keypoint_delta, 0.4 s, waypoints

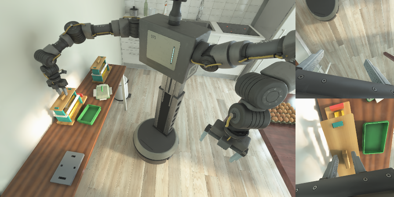R -575 725 714, 0 100 -1, 100 0 -7, 36. L 294 504 230, 0 100 0, 75 0 -66, 110. Base. Camera 936, 4 72 69, 100 -5 0

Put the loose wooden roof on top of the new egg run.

R534438496500501499501501499 L500500500 B500500500
